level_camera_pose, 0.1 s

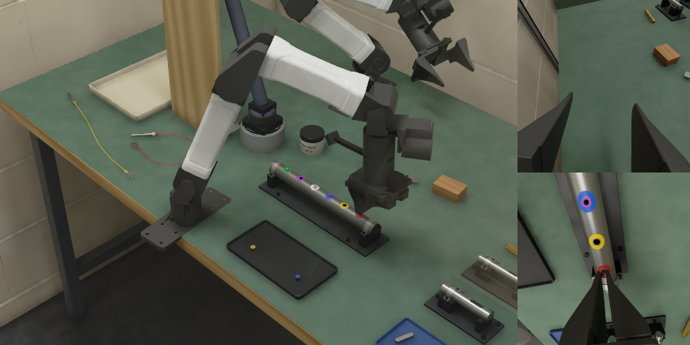R 179 1064 1272, 5 100 -6, 73 0 68, 8. L 426 1004 1660, 46 51 -73, -89 27 -38, 75. Camera 1138, -1 61 79, 100 1 0
R545766568505600494573500568008 L606751665546551427411527462075

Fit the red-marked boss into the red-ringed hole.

R545766568505600494573500568000
